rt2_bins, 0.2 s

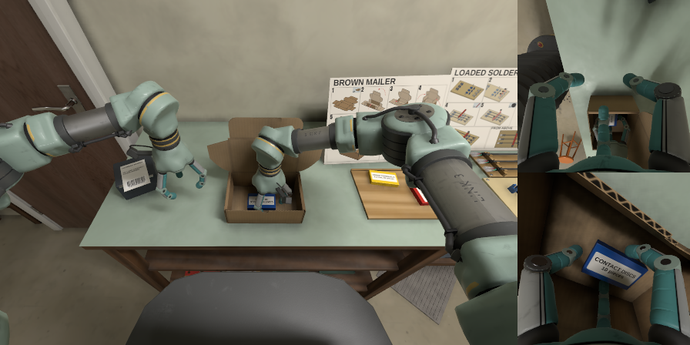R 503 -28 868, 0 0 -100, 0 100 0, 71, tips 0 -43 147, 38 22 147, -38 22 146. L 476 206 987, 0 1 -100, 87 50 1, 65, tips 0 40 147, 35 -20 147, -35 -20 147. Base. Head 0 49. Camera 105 2 1460, 66 0 -75, 0 -100 0

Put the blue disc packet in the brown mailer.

0 128 127 154 128 128 128 128 128 128 128 128 128 128 128 128 128 128 128 128 128 128 128 139 128 128 128 128 128 128 128 128 128 128 128 128 128 128
